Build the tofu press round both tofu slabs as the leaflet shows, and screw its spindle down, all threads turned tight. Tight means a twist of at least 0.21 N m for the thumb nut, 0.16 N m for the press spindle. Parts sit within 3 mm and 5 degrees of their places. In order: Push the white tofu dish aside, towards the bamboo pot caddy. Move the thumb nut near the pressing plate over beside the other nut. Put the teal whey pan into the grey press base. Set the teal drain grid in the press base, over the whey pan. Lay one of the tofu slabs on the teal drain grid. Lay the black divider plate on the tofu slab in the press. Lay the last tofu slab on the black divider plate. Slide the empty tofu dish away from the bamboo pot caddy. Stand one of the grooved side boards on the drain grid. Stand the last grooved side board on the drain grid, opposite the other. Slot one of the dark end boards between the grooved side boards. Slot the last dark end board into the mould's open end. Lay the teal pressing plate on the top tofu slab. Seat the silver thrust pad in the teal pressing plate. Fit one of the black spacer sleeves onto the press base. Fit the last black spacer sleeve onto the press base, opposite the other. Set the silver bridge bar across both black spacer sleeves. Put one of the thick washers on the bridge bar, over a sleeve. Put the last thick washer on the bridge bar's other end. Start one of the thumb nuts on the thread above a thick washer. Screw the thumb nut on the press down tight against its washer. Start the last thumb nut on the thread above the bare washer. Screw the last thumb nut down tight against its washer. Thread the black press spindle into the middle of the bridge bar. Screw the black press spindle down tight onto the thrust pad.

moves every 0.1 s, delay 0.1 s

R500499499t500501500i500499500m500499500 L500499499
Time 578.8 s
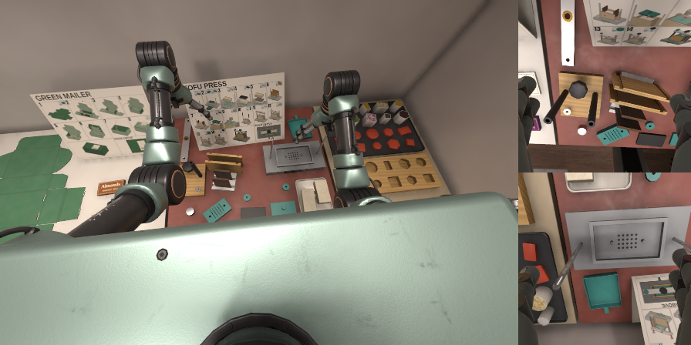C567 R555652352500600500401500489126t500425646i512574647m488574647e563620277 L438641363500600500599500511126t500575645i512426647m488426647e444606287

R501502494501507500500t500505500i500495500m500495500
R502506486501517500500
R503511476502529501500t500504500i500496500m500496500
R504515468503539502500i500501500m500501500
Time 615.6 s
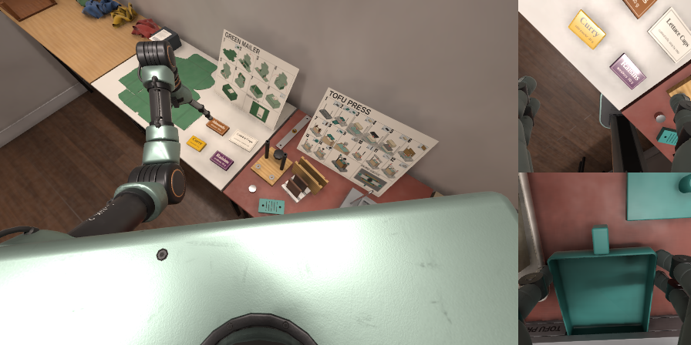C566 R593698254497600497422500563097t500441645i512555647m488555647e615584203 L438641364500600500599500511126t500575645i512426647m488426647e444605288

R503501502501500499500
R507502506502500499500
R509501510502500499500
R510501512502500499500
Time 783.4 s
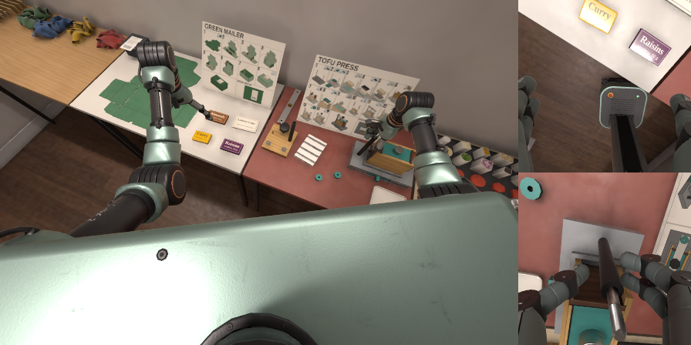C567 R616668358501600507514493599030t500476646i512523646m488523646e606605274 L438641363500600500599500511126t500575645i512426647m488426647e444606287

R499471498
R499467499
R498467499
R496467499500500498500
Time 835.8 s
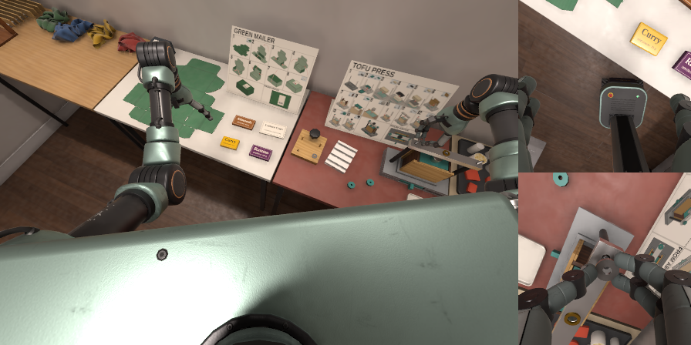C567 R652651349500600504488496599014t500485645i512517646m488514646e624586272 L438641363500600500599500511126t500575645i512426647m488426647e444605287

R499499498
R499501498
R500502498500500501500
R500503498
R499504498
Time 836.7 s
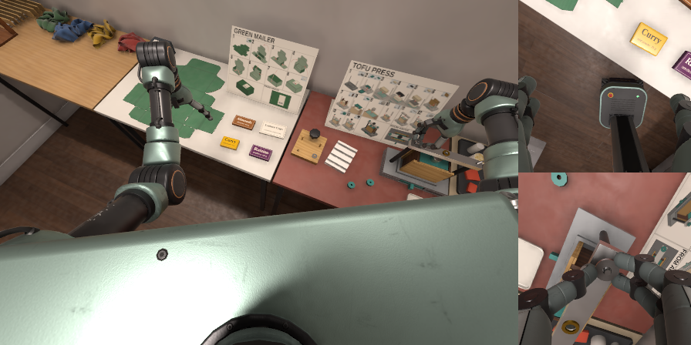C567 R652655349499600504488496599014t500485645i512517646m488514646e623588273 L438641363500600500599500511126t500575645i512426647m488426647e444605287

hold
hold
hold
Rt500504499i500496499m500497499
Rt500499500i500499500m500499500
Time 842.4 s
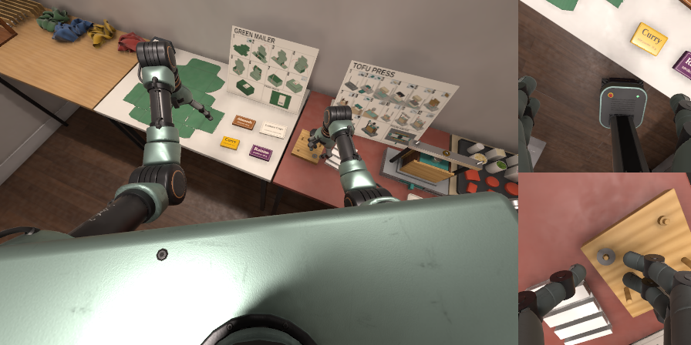C567 R566689356500600500444500583036t500473645i512526646m488526647e569620277 L438641363500600500599500511126t500575645i512426647m488426647e444606287

R500519499
R500516499
R499510499
hold
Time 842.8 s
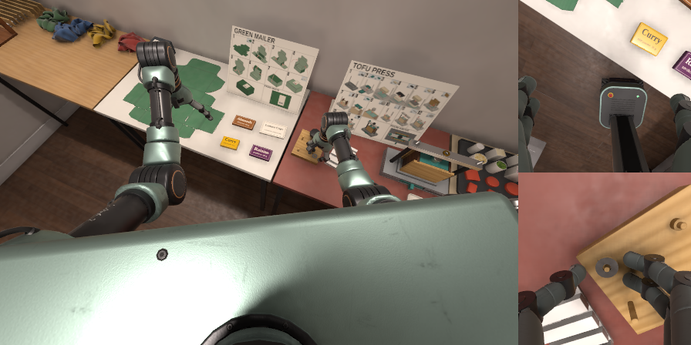C567 R566696356500600500444500583036t500473645i512526646m488526647e568619279 L438641363500600500599500511126t500575645i512426647m488426647e444606287

R500500499
hold
hold
Rt500503500i500496500m500496500
Rt500504500i500495500m500495500
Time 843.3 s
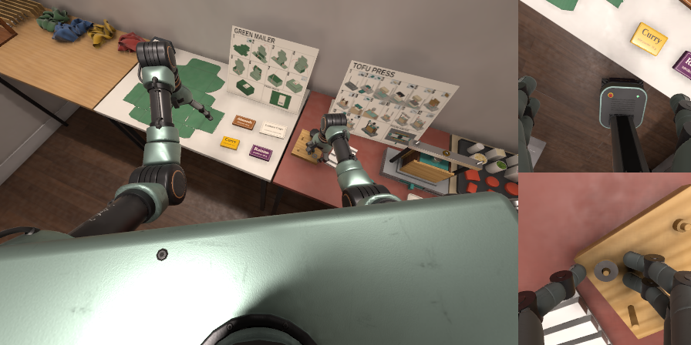C567 R566697357500600500444500583035t500473645i512526646m488525647e568619279 L438641363500600500599500511126t500575645i512426647m488426647e444606287

Rt500504500m500495500
Rt500504500i500495500m500495500
Rt500504500i500495500m500495500
Rt500504500m500495500
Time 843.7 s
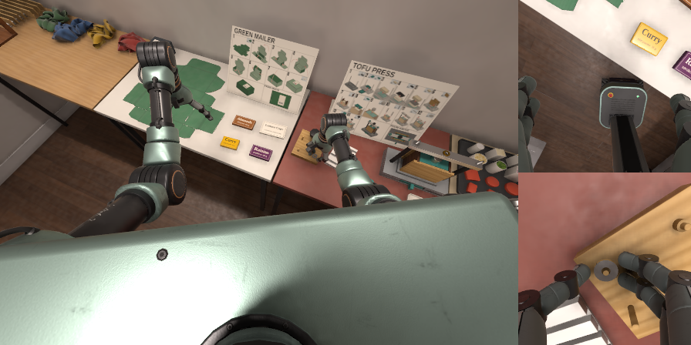C567 R566697357500600500444500583024t500478645i512520646m488519647e568619279 L438641363500600500599500511126t500575645i512426647m488426647e444606287

Rt500504500i500495500m500495500
Rt500504500i500495500m500495500
Rt500504500i500495500m500495500
Rt500499500i500499500m500498500
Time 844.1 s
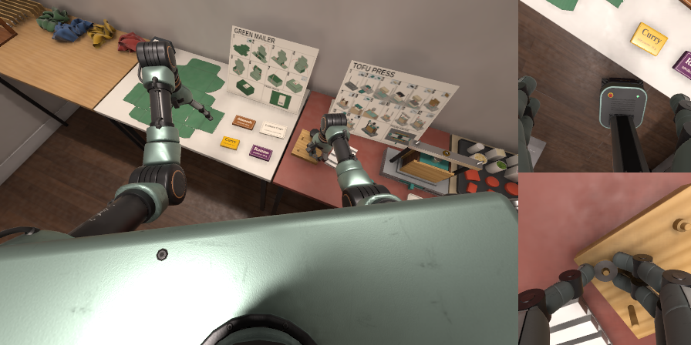C567 R566697357500600500444500583016t500482645i512515647m488515647e568619279 L438641363500600500599500511126t500575645i512426647m488426647e444606287

Rt500503499i500498499m500497499
Rt500507497i500495498m500495498
Rt500511496i500493497m500493497
hold
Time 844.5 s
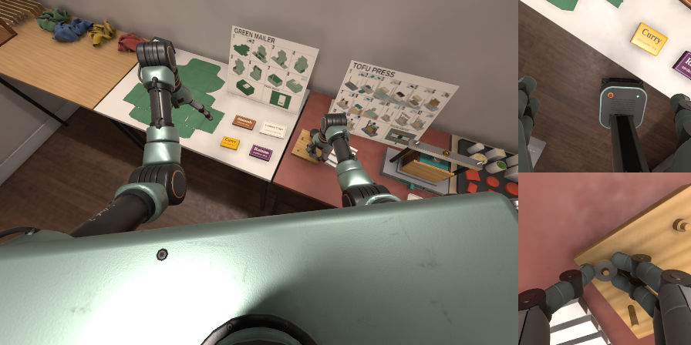C567 R566697357500600500444500583014t500483645i512515646m488514647e568619279 L438641363500600500599500511126t500575645i512426647m488426647e444606287

Rm500493497
hold
hold
R500492499
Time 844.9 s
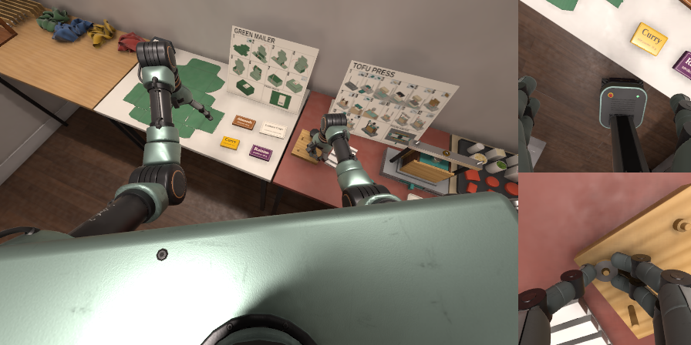C567 R566697357500600500444500583014t500483645i512514646m488513646e568619279 L438641363500600500599500511126t500575645i512426647m488426647e444606287

R502484499
R513478496502501501500
R526476494503502502500
R540478492501502502500
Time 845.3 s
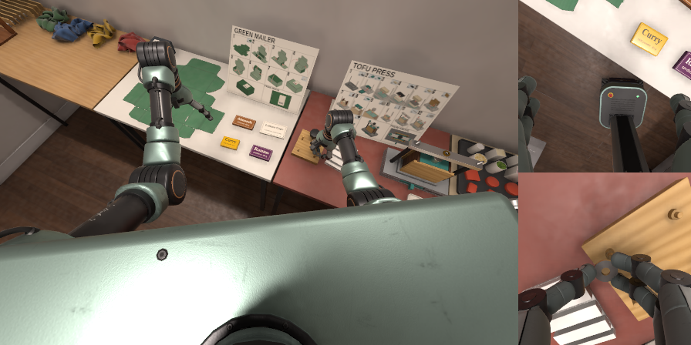C567 R572689355499600503445497584014t500483645i512514646m488513646e575620274 L438641363500600500599500511126t500575645i512426647m488426647e444606287

R547481491499502501500
R542485491496502499500
R530490492493502499500
R515494496495501499500
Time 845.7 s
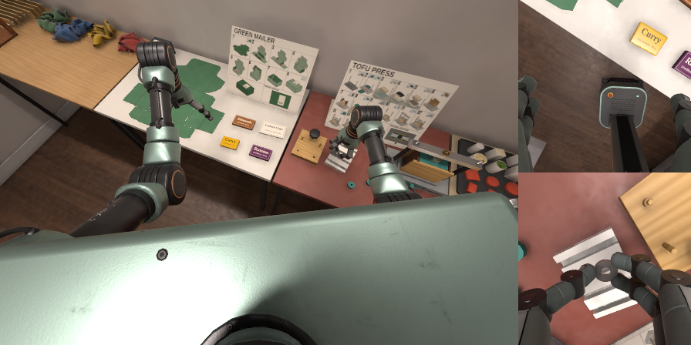C567 R589683352499600497448502585014t500483645i512514646m488513646e587616274 L438641363500600500599500511126t500575645i512426647m488426647e443606287

hold
hold
R499498498
B501499499
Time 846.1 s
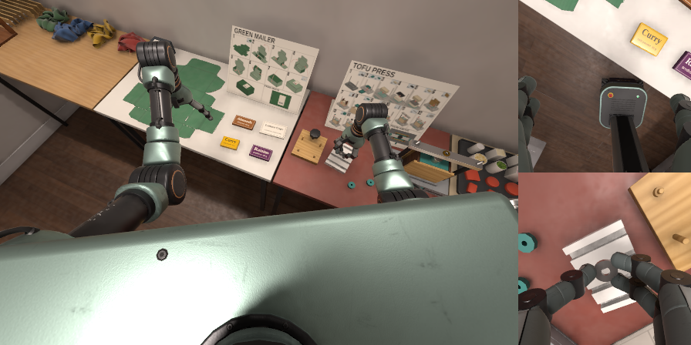C567 R590682352500600496448503585014t500483645i512514646m488513646e588616275 L438641363500600500599500511126t500575645i512426647m488426647e444606287

B508494493
B520485481
B531477471
B536473466
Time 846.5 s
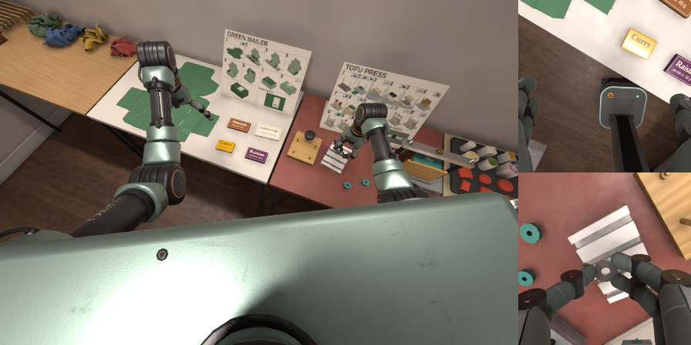C566 R591681354500600497448503585014t500483645i512514646m488513646e590616278 L439640365501600501599499511126t500575645i512426647m488426647e446605291

B535474468
B527479475
R498496494500500500500 B513490487
hold
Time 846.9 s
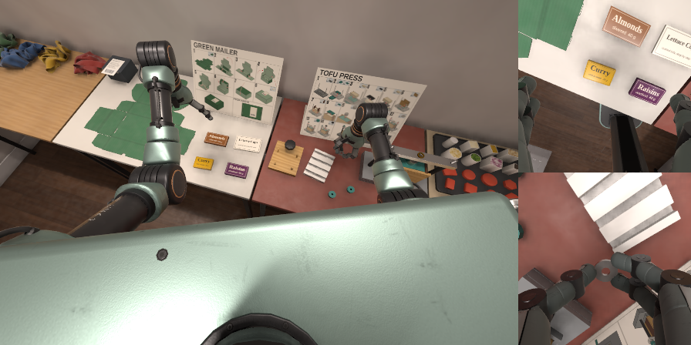C567 R589684349499600494448504585014t500483645i512514646m488513646e585615269 L437641361499600499599501511126t500575645i512426647m488426647e441605282

hold
hold
hold
hold
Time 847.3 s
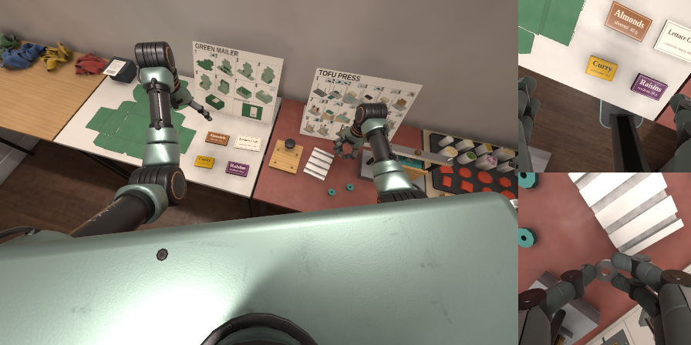C566 R591682353500600496448503585014t500483645i512514646m488513646e589616278 L439640364500600501599500511126t500575645i512426647m488426647e446606290

hold
hold
hold
hold
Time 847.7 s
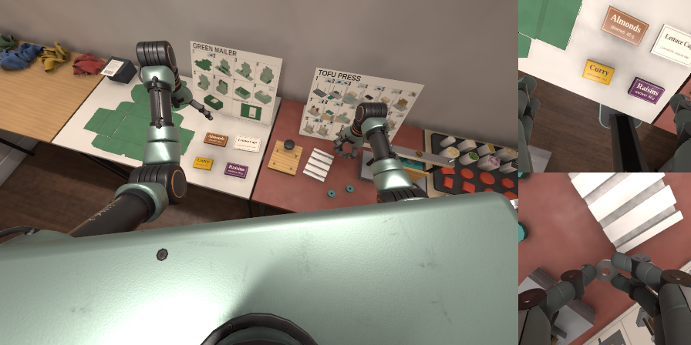C567 R590683351499600495448504585014t500483645i512514646m488513646e587616274 L438641363500600500599500511126t500575645i512426647m488426647e443606286

R506486497500503501500
R516476499500507502500
R525467498500509504500
R531460495500511505500
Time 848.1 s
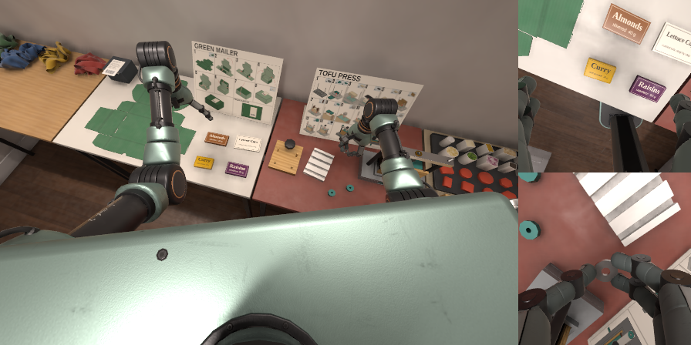C567 R597674351496600496455502589014t500483645i512514646m488513646e596612274 L438641363500600500599500511126t500575645i512426647m488426647e444605287

R534454493500512504500
R533454490500512503500
R534455489500513502500
R536457489499514500500
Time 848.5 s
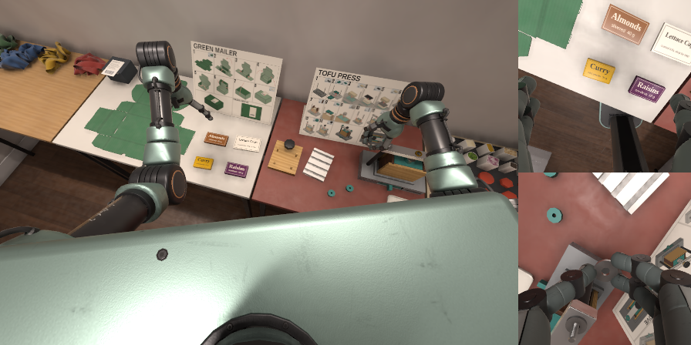C567 R611654348491600497473500596014t500483645i512514646m488513646e615599270 L438641363500600500599500511126t500575645i512426647m488426647e444606287

R539464490499515498500
R545469490499516496500
R548477488499514496500
R551483487499512495500
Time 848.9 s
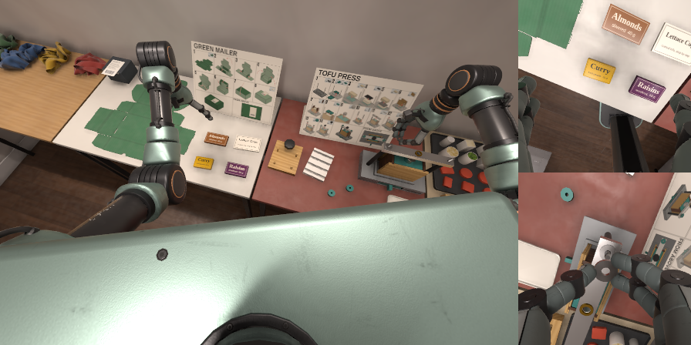C567 R631641344495600497495502600013t500483645i512514646m488513646e628583265 L438641363500600500599500511126t500575645i512426647m488426647e444605287

R552491486500507496500
R552497485501503498500
R554502483502499499500 L499499499
R552506481502495499500
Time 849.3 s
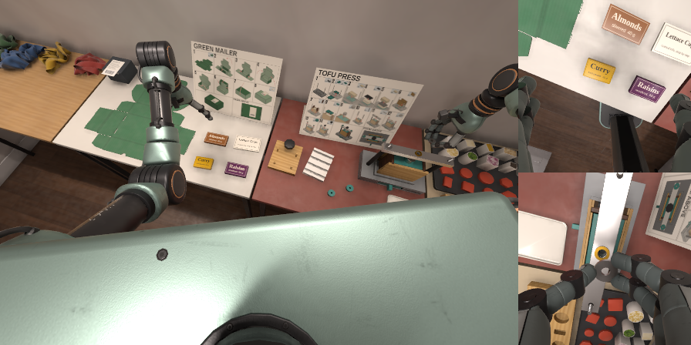C567 R654640339498600499501501600013t500483645i512514646m488513646e634572263 L438641363500600500599500511126t500575645i512426647m488426647e444605287

R550510479503492499500
R546513478504489499500
R534517482503487499500
R520517488502487498500
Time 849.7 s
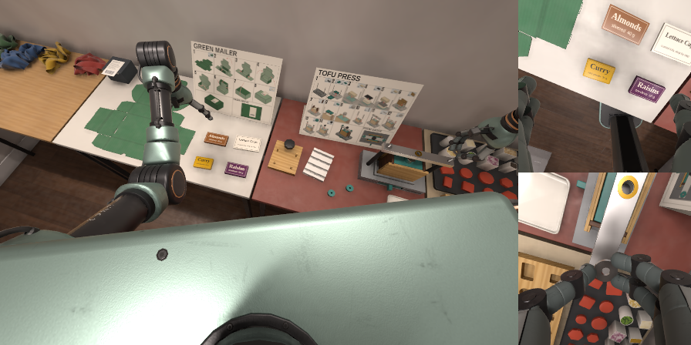C567 R674646331498600503486497599013t500483645i512514646m488513646e634571262 L438641364500600500599500511126t500575645i512426647m488426647e443605287

R507513494501491498500
R500507498501495499500
R497502499
R498500498500499499500
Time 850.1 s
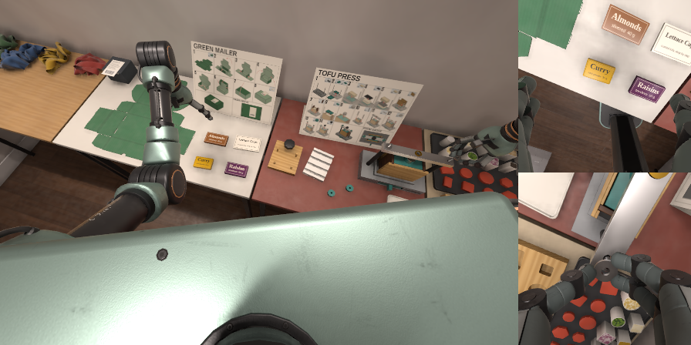C567 R676651330499600504477496597013t500483645i512514646m488513646e633574262 L438641363500600500599500511126t500575645i512426647m488426647e443605287

hold
hold
hold
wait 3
R498497498
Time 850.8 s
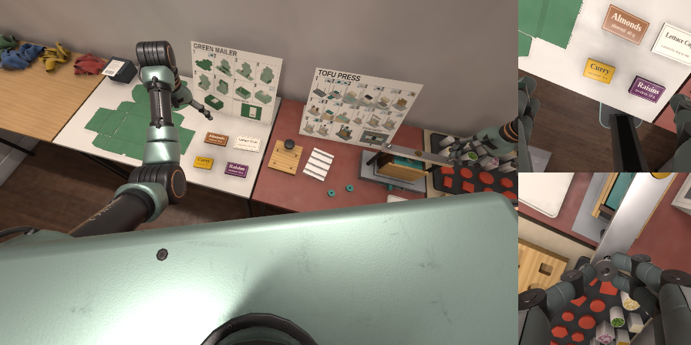C567 R676651330500600504476496597013t500483645i512514646m488513646e633574262 L438641363500600500599500511126t500575645i512426647m488426647e443605287

R497497498
hold
hold
R499498498
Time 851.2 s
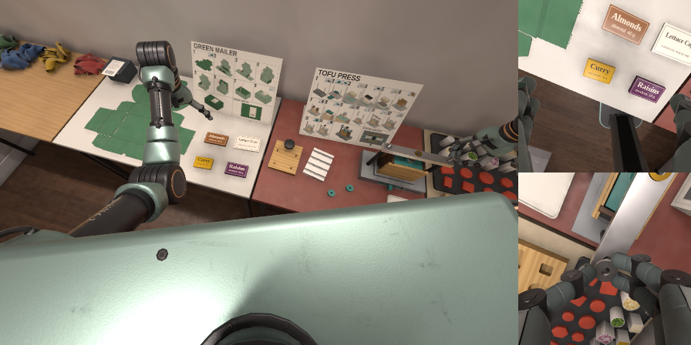C567 R676650330500600504476496597013t500483645i512514646m488513646e633573262 L438641363500600500599500511126t500575645i512426647m488426647e443605287

hold
R499499499
R500500500
R500501500
R500502500
R500503499
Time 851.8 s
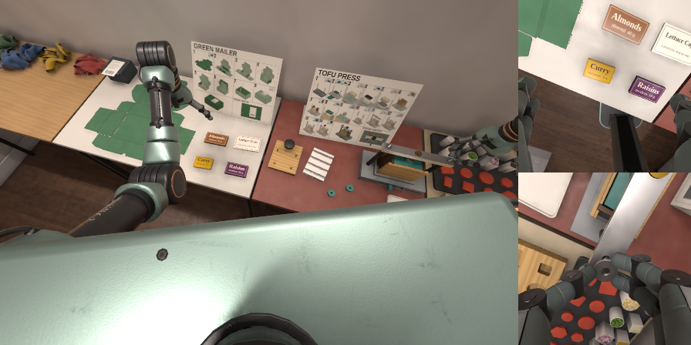C567 R676651330500600504476496597013t500483645i512514646m488513646e632575264 L438641363500600500599500511126t500575645i512426647m488426647e443605287

R499503499
R499503498
R499503498
R499503498
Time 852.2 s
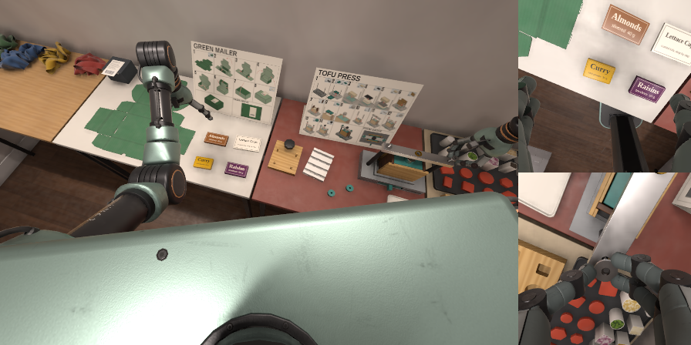C567 R677653330500600504476496597013t500483645i512514646m488513646e631577265 L438641363500600500599500511126t500575645i512426647m488426647e443605287

R498503498
R498503498
R499503498
R499502498
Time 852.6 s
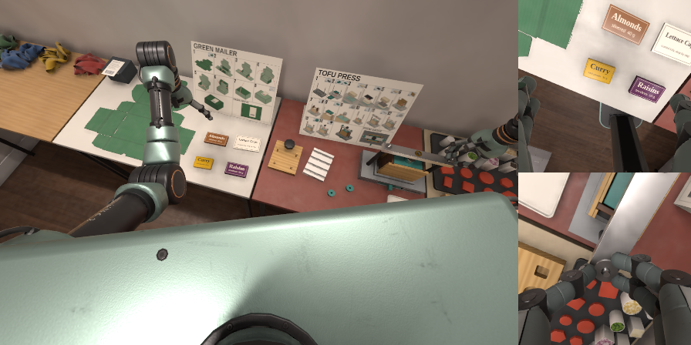C567 R676656330500600504476496597013t500483645i512514646m488513646e630579265 L438641363500600500599500511126t500575645i512426647m488426647e443605287

hold
hold
Rt500504499i500497499m500496499
Rt500499500i500499500m500499500
Rt500498500i500501500m500501500
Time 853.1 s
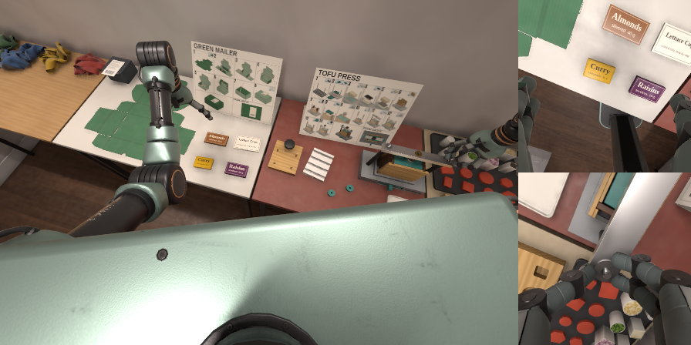C567 R677656330500600504476496597014t500483645i512515646m488514647e630579266 L438641363500600500599500511126t500575645i512426647m488426647e444605287

Rt500497500i500503500m500503500
Rt500496500i500504500m500504500
Rt500491501i500509500m500511500
Rt500485501i500512500m500516499
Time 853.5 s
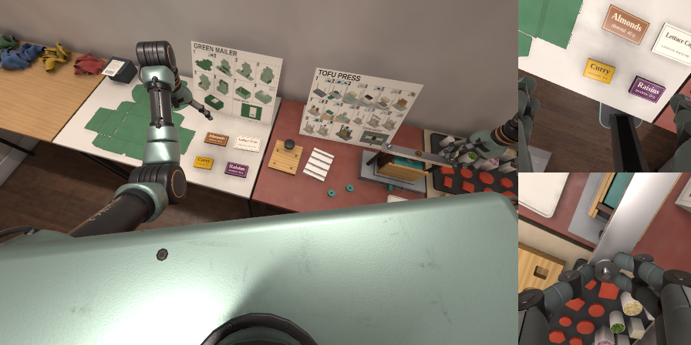C567 R677656330500600504476496597020t500481644i512518646m488517647e630579266 L438641363500600500599500511126t500575645i512426647m488426647e444605287

Rt500486501m500512500
Rt500494500m500506500
Rt500501500i500504500
Rt500502500i500503500
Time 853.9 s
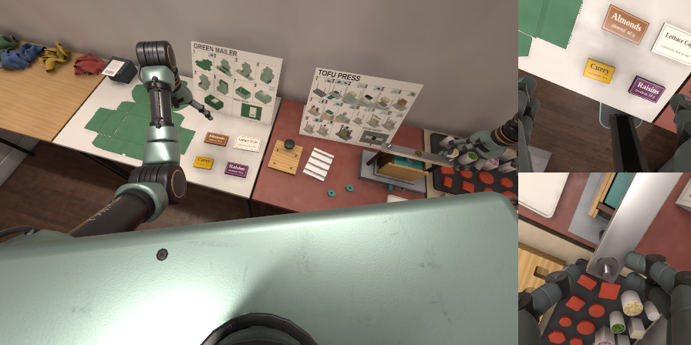C567 R677656330500600504476496597044t500468645i512529646m488530647e630579266 L438641363500600500599500511126t500575645i512426647m488426647e443605287

Ri500501500
hold
Ri500499500
R499494498
R499486498
R498479498500497500500
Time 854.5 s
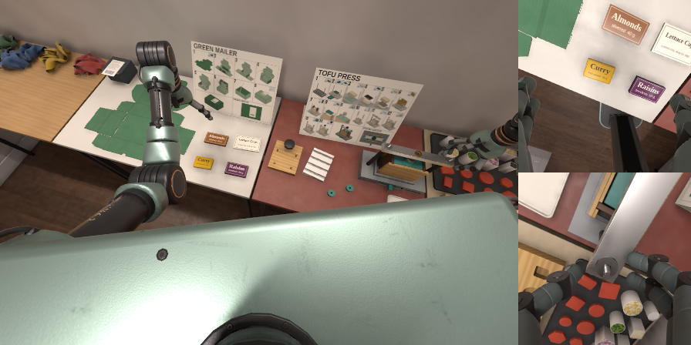C567 R677655330500600504476496597043t500469645i512529646m488530647e631577265 L438641363500600500599500511126t500575645i512426647m488426647e443605287

R497475497499490499500
R485480492494481500500
R465493483488473503500
R451505478485470506500
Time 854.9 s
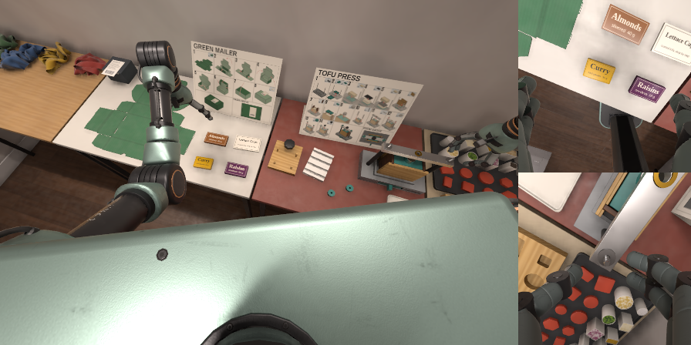C567 R672647329500600497457502590043t500469645i512529646m488530647e634571261 L438641364500600500599500511126t500575645i512426647m488426647e443605287

R447514478485473507500
R447523482488477506500
R449530487493480505500
R451533492498483504500
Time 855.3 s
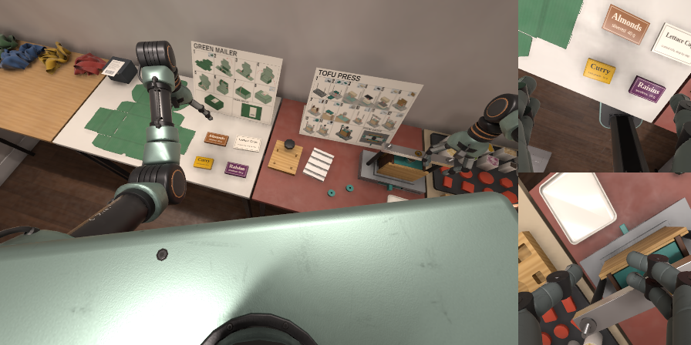C567 R650655320496597477425512565043t500469645i512529646m488530647e631580258 L438641363500600500599500511126t500575645i512426647m488426647e444605287

R452534496501485503500
R451534497503486502500
R450533497504487502500
R449531496505487503500
